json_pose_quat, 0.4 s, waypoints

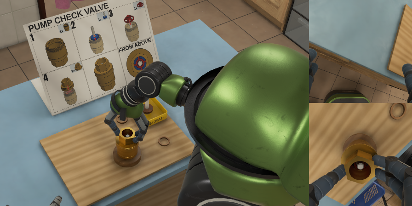R 578 -92 116, -2 0 -100, -87 -50 1, 37, tips 0 -28 144, 12 26 146, -12 27 147. L 534 256 100, 53 -27 -81, 6 -93 35, 126, tips 0 75 145, 12 -74 147, -12 -74 147. Camera -38 517 1128, 46 -53 -71, -73 -68 4
{"right": {"position": [0.578, -0.092, 0.116], "rotation": [0.005, 0.865, -0.501, -0.006], "gripper": 0.037, "thumb": [0.000, -0.028, 0.144], "index": [0.012, 0.026, 0.146], "middle": [-0.012, 0.027, 0.147]}, "left": {"position": [0.534, 0.256, 0.100], "rotation": [0.164, 0.947, 0.077, 0.264], "gripper": 0.126, "thumb": [0.000, 0.075, 0.145], "index": [0.012, -0.074, 0.147], "middle": [-0.012, -0.074, 0.147]}}

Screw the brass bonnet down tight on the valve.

{"right": {"rotation": [0.006, 0.904, -0.427, -0.001], "gripper": 0.047, "thumb": [0.000, -0.034, 0.145], "index": [0.012, 0.031, 0.146], "middle": [-0.012, 0.033, 0.147]}, "left": {"rotation": [0.163, 0.947, 0.077, 0.264]}}
